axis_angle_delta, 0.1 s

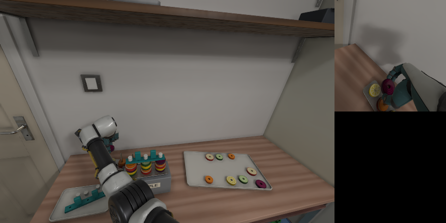R 726 -83 128, -1 0 -100, 99 -17 -1, 40, tips 15 18 124, 24 73 125, 7 74 125, -10 42 56, -22 42 51. Base. Camera 113 -49 622, 76 -48 -44, -52 -86 4

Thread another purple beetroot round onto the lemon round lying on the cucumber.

position: 0.3 0.7 -0.5; rotation: 0.28 0.03 0.96 1.2; gripper: 2.5; thumb: 0.1 1.1 -0.2; index: -0.1 -0.5 -0.1; middle: 0.0 -0.5 -0.1; ring: 0.0 0.0 0.0; little: 0.1 -0.1 0.0
base: 0.0 0.0 0.0
